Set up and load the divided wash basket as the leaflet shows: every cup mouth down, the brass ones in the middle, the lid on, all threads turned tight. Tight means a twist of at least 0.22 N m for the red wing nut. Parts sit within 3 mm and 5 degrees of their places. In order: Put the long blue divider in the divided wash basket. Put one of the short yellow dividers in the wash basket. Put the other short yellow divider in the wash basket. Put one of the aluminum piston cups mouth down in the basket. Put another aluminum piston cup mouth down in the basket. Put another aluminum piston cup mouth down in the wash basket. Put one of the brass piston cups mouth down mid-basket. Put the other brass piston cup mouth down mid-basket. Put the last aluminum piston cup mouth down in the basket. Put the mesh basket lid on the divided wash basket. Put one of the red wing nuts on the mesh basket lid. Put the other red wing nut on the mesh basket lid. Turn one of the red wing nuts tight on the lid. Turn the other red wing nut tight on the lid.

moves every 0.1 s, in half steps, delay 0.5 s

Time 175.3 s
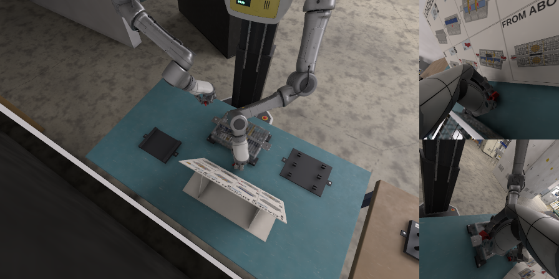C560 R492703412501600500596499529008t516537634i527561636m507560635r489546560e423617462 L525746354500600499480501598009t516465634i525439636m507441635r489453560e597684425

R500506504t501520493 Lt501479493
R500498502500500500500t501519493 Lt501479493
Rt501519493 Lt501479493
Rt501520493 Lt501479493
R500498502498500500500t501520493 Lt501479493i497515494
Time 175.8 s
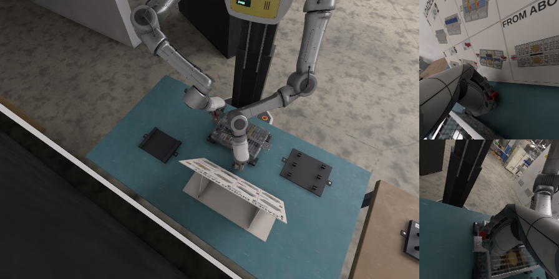C560 R501724412500600500587500550008t516537634i527561636m507560635r489546560e434630456 L526746354500600500480501598009t516465634i525439636m507441635r489453560e597683425

Rt501520493 Lt501479493
R500502500t501519493 Lt501479493
R500512498t501519493 Lt501479492
R502518498t501520493 Lt501479492
R502516498t501520493 Lt501479492
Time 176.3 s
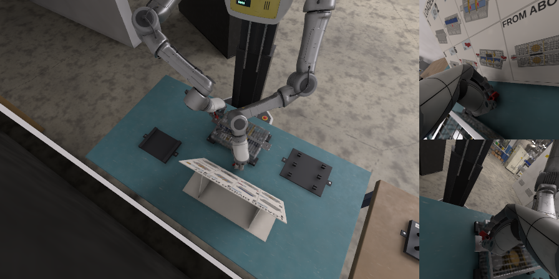C560 R501724412500600500587500550008t516537634i527561636m507560635r489546560e434630456 L526746354500600499480501598009t516465634i525440636m507441635r489453560e597683425

R500512500t501520493 Lt500479493
R500510502t501519493m499492497 Lt500479493
R500508504t501520493 Lt500479493m499504498
R500508504t501520493 Lt500479493
Rt501520493 Lt500479493
